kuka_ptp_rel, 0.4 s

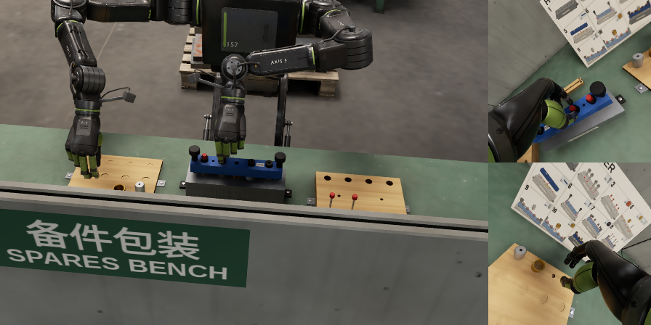R joints 112 62 -119 95 76 -49 40, 565 -350 898, 0 0 -100, 100 1 0, 25, tips 15 27 125, 24 67 125, 6 67 125, -10 40 66, -22 39 59. L joints 106 13 -102 100 65 -77 92, 504 -32 925, 1 -1 -100, -100 0 -1, 8, tips 15 -31 124, 16 -64 125, 6 -44 69, -10 -40 61, -20 -37 56. Torso joints 333. Base. Camera 1545 74 1869, -73 -3 -68, -8 100 4

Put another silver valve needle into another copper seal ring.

R: GRIP(25.5)
L: GRIP(20.9)
L: SET_thumb({thumb_x 0.1, thumb_y 0.8, thumb_z 0.0})
L: SET_index({index_x -0.5, index_y -0.7, index_z -0.1})
L: SET_middle({middle_x 0.1, middle_y 0.5, middle_z 3.4})
L: SET_ring({ring_x 0.1, ring_y -0.7, ring_z 3.8})
L: SET_little({little_x -0.5, little_y -1.1, little_z 1.7})
